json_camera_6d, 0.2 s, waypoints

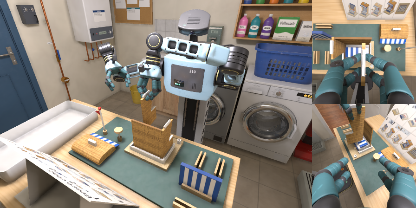R -183 -96 856, 40 89 -20, -84 27 -46, 68, tips 19 -42 131, 19 42 131, -19 42 131, -19 -42 131. L -36 -30 707, -17 97 19, -87 -23 43, 1, tips 18 8 130, 19 -10 130, -19 -10 131, -19 8 131. Base. Camera 600, 0 -87 -50
{"right": {"position": [-0.183, -0.096, 0.856], "rotation": [0.360, -0.357, -0.862, -0.844, 0.271, -0.464], "gripper": 0.068, "thumb": [0.019, -0.042, 0.131], "index": [0.019, 0.042, 0.131], "middle": [-0.019, 0.042, 0.131], "ring": [-0.019, -0.042, 0.131]}, "left": {"position": [-0.036, -0.030, 0.707], "rotation": [-0.462, 0.093, -0.882, -0.871, -0.233, 0.432], "gripper": 0.001, "thumb": [0.018, 0.008, 0.130], "index": [0.019, -0.010, 0.130], "middle": [-0.019, -0.010, 0.131], "ring": [-0.019, 0.008, 0.131]}, "base": [0.000, 0.000, 0.000]}

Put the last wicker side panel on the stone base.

{"right": {"position": [-0.183, -0.096, 0.856], "rotation": [0.360, -0.358, -0.862, -0.843, 0.271, -0.464], "gripper": 0.069, "thumb": [0.019, -0.043, 0.131], "index": [0.019, 0.042, 0.131], "middle": [-0.019, 0.042, 0.131], "ring": [-0.019, -0.042, 0.131]}, "left": {"position": [-0.087, -0.005, 0.720], "rotation": [-0.430, -0.063, -0.900, -0.867, -0.247, 0.432], "gripper": 0.000, "thumb": [0.018, -0.011, 0.119], "index": [0.019, 0.020, 0.111], "middle": [-0.019, 0.023, 0.110], "ring": [-0.019, -0.024, 0.110]}, "base": [0.000, 0.000, 0.000]}
